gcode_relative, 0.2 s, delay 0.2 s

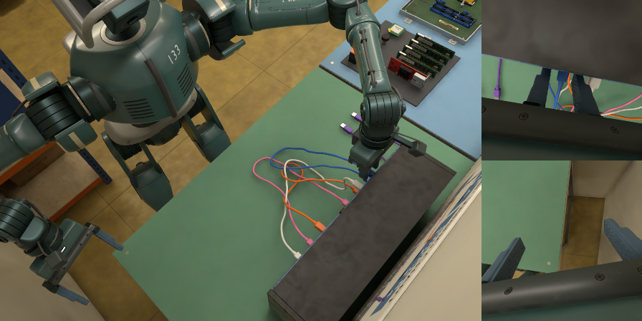R 372 -328 1032, 47 22 -85, 44 -90 0, 110. L 544 279 996, 11 1 -99, 14 -99 0, 30. Base. Camera 737 -155 1807, -43 24 -87, 60 79 -9

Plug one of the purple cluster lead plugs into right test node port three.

T2 G91 G1 X-4.9 Y-0.2 Z18.1 A-0.1 B0.1 C-0.3 S33.8
